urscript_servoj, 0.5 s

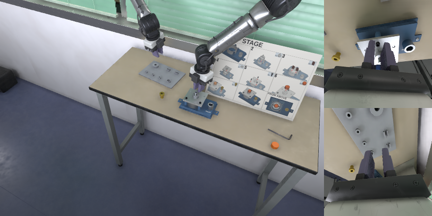R joints -38 43 -57 109 2 -60 -25, -113 -219 148, -26 3 -97, -97 0 26, 20. L joints -50 3 -33 88 -32 -47 41, -96 59 86, 0 -1 -100, 11 99 -1, 16. Torso joints 762. Base. Camera 624 460 798, -51 -45 -73, -66 75 0
servoj([-0.6694, 0.7533, -0.9921, 1.9069, 0.0264, -1.0432, -0.4277]) # right
rq_move(200) # right
servoj([-0.8748, 0.0460, -0.5781, 1.5383, -0.5610, -0.8218, 0.7206]) # left
rq_move(211) # left
set_torso([0.762])
set_base([0.000, 0.000, 0.0000])

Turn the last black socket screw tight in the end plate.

servoj([-0.8778, -0.0195, -0.4958, 1.4744, -0.5814, -0.7523, 0.8696]) # left
set_base([0.000, 0.000, 0.0001])
